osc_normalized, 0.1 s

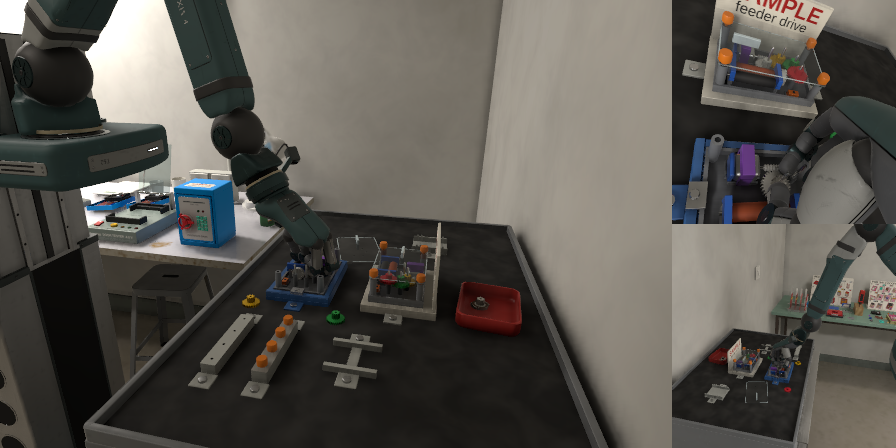R 541 -72 19, 3 26 -96, 84 -53 -12, 4, tips 18 33 106, 18 59 108, 7 44 65. Base. Camera 711 -655 315, -21 92 -33, 97 23 1

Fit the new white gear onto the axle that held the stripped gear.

[0.000, 0.000, 0.000, 0.000, 0.000, 0.000, 0.89, 0.000, 0.000, 0.000, 0.000, 0.000, 0.000, 0.000, 0.000, 0.000, 0.000, 0.000, 0.000]
